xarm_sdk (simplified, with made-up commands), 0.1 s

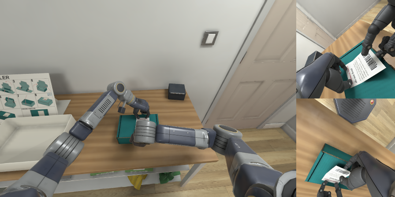R 453 -15 106, 88 -5 -47, -44 26 -86, 9, tips 15 30 124, 15 64 125, 7 44 74, -10 40 66, -21 39 60. L 551 -19 85, 0 0 -100, 4 100 0, 17, tips 14 -24 124, 15 -69 125, 6 -44 74, -10 -40 66, -22 -39 60. Base. Camera 115 -8 653, 72 -7 -69, -10 -99 0
right.set_servo_cartesian([453.1, -14.6, 105.7, -118.4, 12.0, -99.6])
right.set_gripper_position(82)
right.move_thumb(15.4, 29.6, 124.3)
right.move_index(15.0, 63.9, 125.5)
right.move_middle(6.6, 43.9, 73.7)
right.move_ring(-9.8, 40.1, 66.3)
right.move_little(-21.5, 38.9, 59.7)
left.set_servo_cartesian([550.8, -19.1, 85.3, -179.7, 0.1, 177.7])
left.set_gripper_position(152)
left.move_thumb(14.4, -24.2, 124.0)
left.move_index(14.7, -69.0, 125.1)
left.move_middle(6.3, -43.7, 74.1)
left.move_ring(-9.9, -40.3, 66.0)
left.move_little(-21.6, -39.0, 59.6)
base.move(0.0, 0.0, 0.0)

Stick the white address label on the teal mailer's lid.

right.set_servo_cartesian([447.0, -13.9, 106.2, -118.6, 12.0, -99.5])
right.set_gripper_position(78)
right.move_thumb(15.5, 29.7, 124.2)
right.move_index(14.7, 62.4, 125.2)
right.move_middle(6.5, 44.0, 73.9)
right.move_ring(-9.9, 40.1, 66.3)
right.move_little(-21.3, 38.8, 59.8)
left.set_servo_cartesian([550.4, -18.2, 80.8, -180.1, 0.0, 177.7])
left.set_gripper_position(169)
left.move_thumb(13.5, -23.1, 124.2)
left.move_index(14.2, -70.6, 125.3)
left.move_middle(6.2, -43.9, 73.2)
left.move_ring(-9.8, -40.4, 65.2)
left.move_little(-21.4, -39.0, 59.7)
base.move(0.0, -0.1, 0.0)
